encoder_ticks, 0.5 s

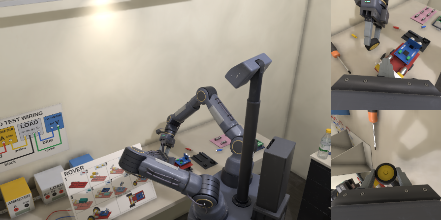R joints 6 54 -10 80 37 67 147, 517 -128 68, -13 75 -65, -6 -66 -75, 56. L joints 21 53 44 120 -114 8 -137, 429 -55 107, 25 -73 -64, -94 -33 0, 0. Torso joints 515. Base. Camera -422 1185 1232, 50 -72 -47, -83 -56 -1
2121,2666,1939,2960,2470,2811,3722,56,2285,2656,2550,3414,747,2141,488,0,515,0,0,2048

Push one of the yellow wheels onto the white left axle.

2084,2751,1960,2879,2471,2965,3862,46,2275,2663,2535,3410,752,2149,487,0,515,0,0,2048
